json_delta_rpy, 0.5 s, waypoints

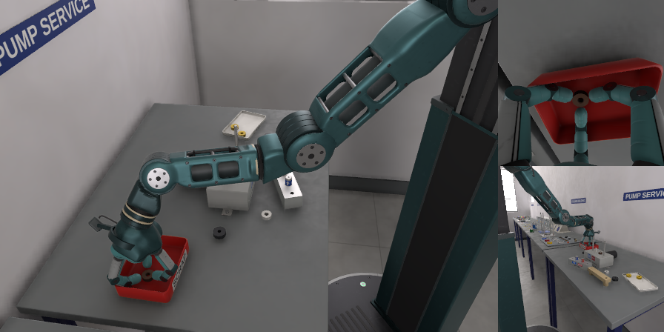R 626 -120 8, 0 0 -100, -97 -24 0, 27, tips 0 -22 136, 19 11 136, -19 11 136. Base. Camera 643 434 687, -33 -71 -62, -90 44 -3

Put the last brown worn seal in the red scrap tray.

{"arm": {"position": {"x": -6.7, "y": -2.3, "z": 35.0}, "grip": 0.19, "thumb": {"thumb_x": 0.0, "thumb_y": 0.2, "thumb_z": 0.1}, "index": {"index_x": 1.0, "index_y": 1.0, "index_z": 0.0}, "middle": {"middle_x": 1.0, "middle_y": -0.7, "middle_z": 0.1}}, "base": {"forward": 0.1, "left": 0.0, "turn_left": 0.0}}
